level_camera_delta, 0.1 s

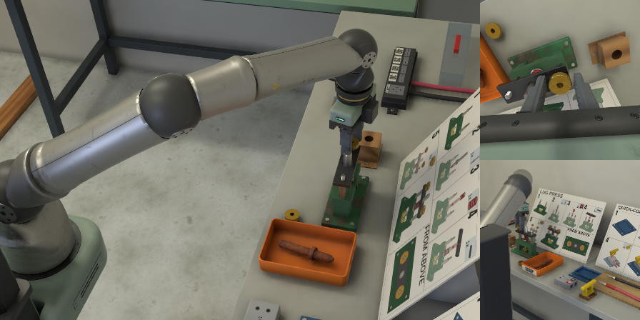R 144 997 1042, 0 100 0, 52 0 86, 38. Base. Camera 1132, -5 70 71, 100 8 0

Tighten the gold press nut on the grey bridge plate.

R500500500500446500500
